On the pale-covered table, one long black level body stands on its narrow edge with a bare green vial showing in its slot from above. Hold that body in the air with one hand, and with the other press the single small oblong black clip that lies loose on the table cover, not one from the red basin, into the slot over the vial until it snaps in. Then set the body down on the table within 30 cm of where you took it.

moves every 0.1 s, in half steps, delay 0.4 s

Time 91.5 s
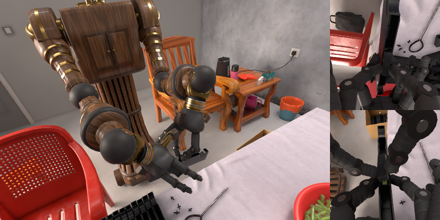C533 R498605334551578536552506415010t500485644i523578645m500512646r477578645e419562383 L502597337465587466561493421008t500515645i523409639m500489647r477409639e492576430

L499502494520502492500
L496502495515496489500
L494500498506506487500
L493500503498518489500
L497500500499510494500
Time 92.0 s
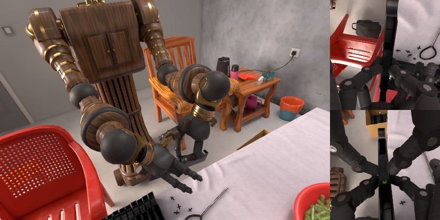C533 R499606334551578536552506415010t500485644i523578645m500512646r477578645e419562383 L503599336460591491552514416008t500515645i523409639m500489647r477409639e497562421

L498500499504494498500
L500500500503492500500
L500500500
hold
hold
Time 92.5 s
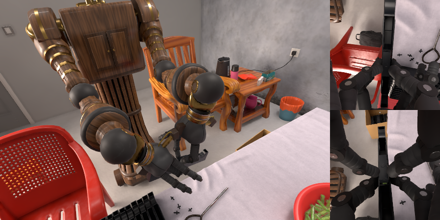C533 R498606334551578536552506415010t500485644i523578645m500512646r477578645e419562383 L502599336467594495549513414008t500515645i523409639m500489647r477409639e494560419

Lt500498499m500504498
Lt500501500m500501500
Lt500502500m500499500
Lt500503500m500497500
Lt500504500m500496500
Lm500496500
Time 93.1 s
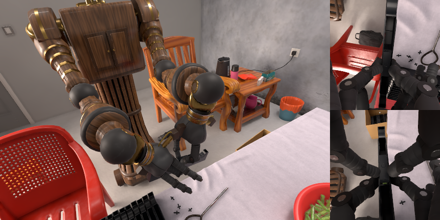C533 R498606334551578536552506415010t500485644i523578645m500512646r477578645e419562383 L502599336467594495551514415009t500516645i523409639m500489647r477409639e494560419

Lm500497500
Lt500499500i500495496m500496500r500495496
L500496500t500499500i500493495m500497500r500493495
L502490501i500493494r500493494
L504482505498500503500t500501500i500493494r500493494
